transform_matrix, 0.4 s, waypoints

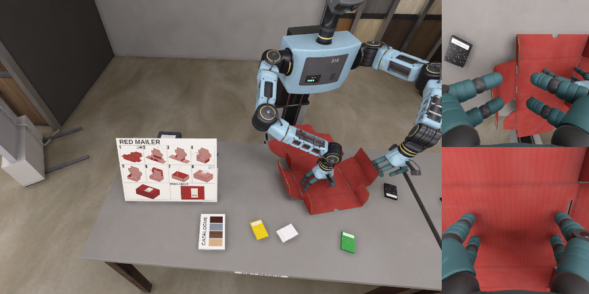R 481 -77 27, 0 0 -100, 0 -100 0, 105, tips 19 -61 131, 19 60 131, -19 60 132, -19 -61 131. L 562 119 179, -1 -17 -99, 1 -99 17, 30, tips 19 25 111, 19 -22 111, -19 -22 111, -19 22 111. Base. Camera 1011 -606 986, -65 10 -75, 16 99 -1
right matrix: 1.000 0.001 0.003 0.481 0.001 -1.000 -0.002 -0.077 0.003 0.002 -1.000 0.027; gripper: 0.105; thumb: 0.019 -0.061 0.131; index: 0.019 0.060 0.131; middle: -0.019 0.060 0.132; ring: -0.019 -0.061 0.131
left matrix: 1.000 0.006 -0.012 0.562 0.004 -0.986 -0.166 0.119 -0.013 0.166 -0.986 0.179; gripper: 0.030; thumb: 0.019 0.025 0.111; index: 0.019 -0.022 0.111; middle: -0.019 -0.022 0.111; ring: -0.019 0.022 0.111
base: 0.000 0.000 0.000

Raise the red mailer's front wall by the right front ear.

right matrix: 1.000 0.001 0.000 0.481 0.001 -1.000 -0.002 -0.057 0.000 0.002 -1.000 0.031; gripper: 0.108; index: 0.019 0.061 0.131; middle: -0.019 0.061 0.131
left matrix: 1.000 0.004 -0.001 0.606 0.004 -0.989 -0.149 0.092 -0.002 0.149 -0.989 0.103; gripper: 0.035; thumb: 0.019 0.026 0.110; index: 0.019 -0.026 0.110; middle: -0.019 -0.026 0.110; ring: -0.019 0.026 0.110
